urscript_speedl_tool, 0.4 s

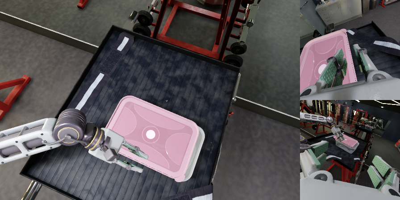R 73 422 -423, -2 29 96, 100 4 1, 112. L -27 623 46, 73 61 -32, -41 1 -91, 30. Camera 1956, 2 93 38, 100 -2 0

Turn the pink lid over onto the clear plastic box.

speedl(in_tool([0.000, 0.001, 0.000, 0.00, 0.00, 0.00]), a=5) # right
rq_move(0) # right
speedl(in_tool([0.035, -0.021, -0.105, -0.15, 0.20, -0.54]), a=5) # left
rq_move(187) # left
